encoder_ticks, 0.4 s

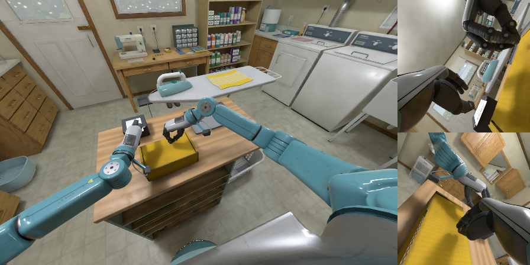R joints 53 27 -48 87 81 -60 -38, 524 -46 114, 8 25 -96, 27 93 26, 0, tips 13 45 122, 21 50 125, 4 52 125. L joints 52 33 -76 104 -35 -53 70, 594 84 140, 79 2 -61, -56 42 -71, 30, tips 15 -24 125, 21 -69 125, 4 -69 125. Torso joints 348. Base. Head -20 46. Camera 130 -27 555, 65 -24 -72, -34 -94 0
2654,2357,1505,3038,2968,1364,1617,0,13,45,122,21,50,125,4,52,125,2639,2425,1189,3227,1648,1447,2848,30,15,-24,125,21,-69,125,4,-69,125,348,0,0,2048,1820,2572

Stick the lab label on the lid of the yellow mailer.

2559,2521,1556,3214,2961,1426,1716,39,15,19,125,21,74,125,4,74,125,2613,2321,1297,3066,1727,1403,2975,30,15,-25,125,21,-70,125,4,-69,125,348,0,0,2048,1821,2572
